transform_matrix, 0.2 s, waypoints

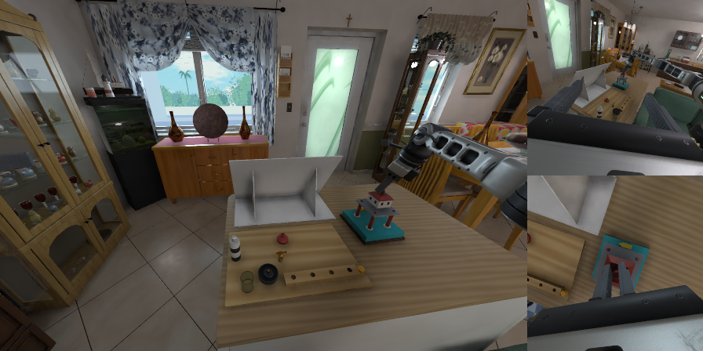R 574 -517 178, 30 17 -94, 48 -88 -1, 13. L 362 253 399, 41 -91 -7, -91 -40 -5, 110. Base. Camera 130 -17 493, 88 -16 -45, -18 -98 0
right matrix: 0.826 0.479 0.298 0.574 0.448 -0.878 0.169 -0.517 0.343 -0.006 -0.939 0.178; gripper: 0.013
left matrix: -0.022 -0.913 0.406 0.362 -0.086 -0.403 -0.911 0.253 0.996 -0.055 -0.070 0.399; gripper: 0.110
base: 0.000 0.000 0.000

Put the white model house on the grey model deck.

right matrix: 0.826 0.479 0.299 0.574 0.448 -0.878 0.169 -0.517 0.343 -0.006 -0.939 0.174; gripper: 0.007
